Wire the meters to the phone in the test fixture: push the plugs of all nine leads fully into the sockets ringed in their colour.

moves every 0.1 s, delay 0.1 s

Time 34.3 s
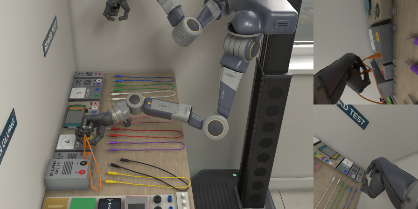C534 R458666659500600500400500498006t517532606i518562608m506543574r490540566l479539560e529662622 L435730534464542416593510465000t518464606i519444608m506455562r490457556l478458551e552721550

L501513504494501498500
L501509503496500499500
L501506501
L501504501499500500500
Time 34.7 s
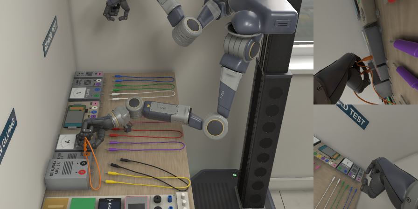C534 R458666659500600500400500498006t517532606i518562608m506543574r490540566l479539560e529662622 L435735535465536414593506465000t518464606i519444608m506455562r490457556l478458551e552722551

L502502502
L503501503
L501502501t501493496i502508496
L499502498t501491496i502509495
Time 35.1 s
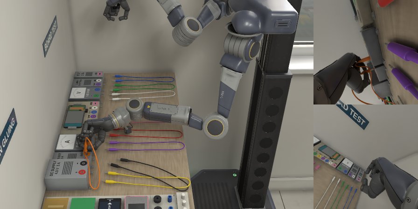C534 R458666659500600500400500498006t517532606i518562608m506543574r490540566l479539560e529662622 L435736535465535413593505464000t518464606i518443608m506455562r490457556l478458551e553722552

L500503499t501490495i502511494
L502504502t502488494i502512493
L503504502t502487493i502513492
L502504501
